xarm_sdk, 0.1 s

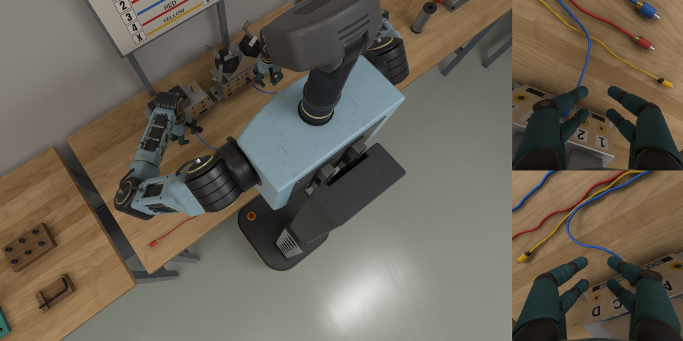R 425 -189 101, 0 0 -100, 45 89 0, 26, tips 19 -21 131, 19 21 131, -19 21 131, -19 -21 132. L 423 193 101, 1 0 -100, -45 89 0, 26, tips 19 21 131, 19 -21 131, -19 -21 131, -19 21 131. Base. Camera -114 265 1147, 25 -18 -95, -60 -80 -1
right.set_servo_cartesian([424.9, -189.0, 100.7, 180.0, 0.2, 153.2])
right.set_gripper_position(197)
right.move_thumb(18.8, -21.0, 131.2)
right.move_index(18.6, 21.0, 131.3)
right.move_middle(-18.6, 21.1, 131.3)
right.move_ring(-18.6, -21.1, 131.5)
left.set_servo_cartesian([422.8, 192.6, 101.1, -179.9, 0.4, -153.4])
left.set_gripper_position(196)
left.move_thumb(18.8, 21.2, 131.3)
left.move_index(18.6, -20.8, 131.3)
left.move_middle(-18.6, -20.7, 131.1)
left.move_ring(-18.6, 20.8, 131.1)
base.move(0.0, 0.0, 0.0)

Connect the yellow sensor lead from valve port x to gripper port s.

right.set_servo_cartesian([411.0, -210.9, 95.2, 180.0, 0.2, 142.2])
right.set_gripper_position(194)
right.move_thumb(18.8, -21.2, 131.4)
right.move_index(18.6, 21.2, 131.8)
right.move_middle(-18.6, 21.3, 131.3)
right.move_ring(-18.6, -21.4, 131.6)
left.set_servo_cartesian([408.6, 211.5, 95.6, -179.9, -0.2, -141.9])
left.set_gripper_position(194)
left.move_thumb(18.8, 21.7, 131.6)
left.move_index(18.6, -21.3, 130.8)
left.move_middle(-18.6, -20.5, 131.2)
left.move_ring(-18.6, 21.0, 130.9)
base.move(0.1, 0.0, 0.0)
